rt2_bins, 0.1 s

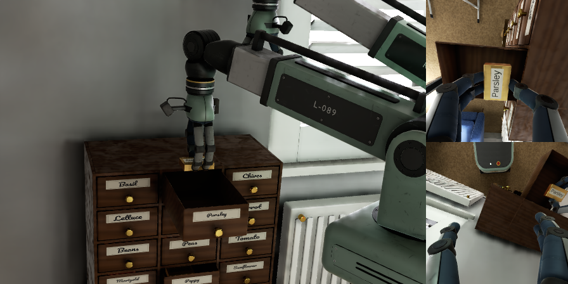R 558 13 1219, 0 0 -100, 0 100 0, 126, tips 0 -75 146, 12 74 147, -12 74 147. L 528 231 1060, 1 0 -100, 91 -41 0, 37, tips 0 27 145, 12 -28 147, -12 -28 147. Camera -309 994 1471, 68 -66 -31, -68 -73 5

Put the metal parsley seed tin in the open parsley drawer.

0 128 128 128 128 128 128 0 128 128 128 128 128 128 128 128 128 122 129 116 128 127 127 210 128 128 128 128 128 128 128 128 128
